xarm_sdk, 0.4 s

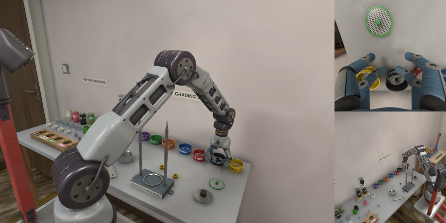R 855 -240 64, 0 0 -100, 0 100 0, 65, tips 18 -41 147, 18 41 146, -18 19 147, -18 -19 147. Base. Camera 6 -414 599, 83 46 -32, 49 -87 3
arm.set_servo_cartesian([855.0, -239.9, 64.5, 179.9, 0.3, -179.8])
arm.set_gripper_position(441)
arm.move_thumb(18.4, -40.8, 146.6)
arm.move_index(18.4, 40.6, 146.4)
arm.move_middle(-18.4, 19.3, 146.9)
arm.move_ring(-18.4, -19.5, 146.6)
base.move(0.0, 0.0, 0.0)

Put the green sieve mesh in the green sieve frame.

arm.set_servo_cartesian([763.1, -263.8, 54.3, 179.8, 0.0, -179.7])
arm.move_thumb(18.4, -40.2, 146.5)
arm.move_index(18.4, 40.9, 146.5)
arm.move_middle(-18.4, 19.4, 146.9)
arm.move_ring(-18.4, -19.7, 146.7)
base.move(0.0, 0.2, 0.0)
